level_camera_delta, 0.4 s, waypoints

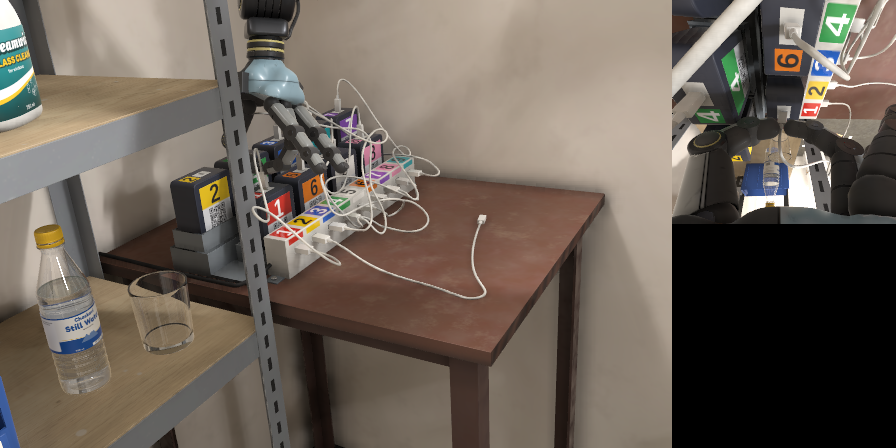R -147 339 1090, -11 95 -28, 85 -5 -52, 4, tips 0 -18 158, 30 126 156, 0 10 161, -30 125 156. Base. Camera 484, -3 37 93, 100 9 0

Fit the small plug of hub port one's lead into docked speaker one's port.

R501504497499500499496t500512493i500500500m500480488r500500500 B500500500
